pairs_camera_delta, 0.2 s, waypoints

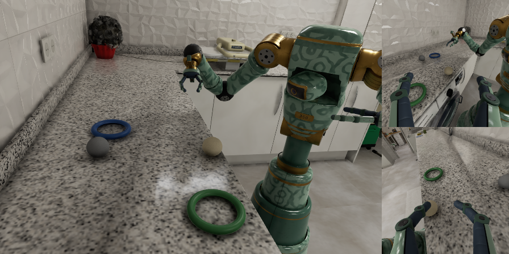R -2 -121 841, -5 83 -55, -100 0 9, 32, tips 0 -26 98, 0 17 98. L 313 -28 539, -75 -18 64, 67 -20 72, 83, tips 0 50 96, 0 -49 97. Camera 448, 8 -90 -44

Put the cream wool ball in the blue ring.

R: position x=+21 y=+23 z=-6 rotation rx=+8.2 ry=-4.8 rz=+0.0 grip=+42 thumb thumb_x=+0 thumb_y=-17 thumb_z=-1 index index_x=+0 index_y=+26 index_z=-1 | L: position x=+0 y=+0 z=+0 rotation rx=+0.0 ry=+0.0 rz=+0.1
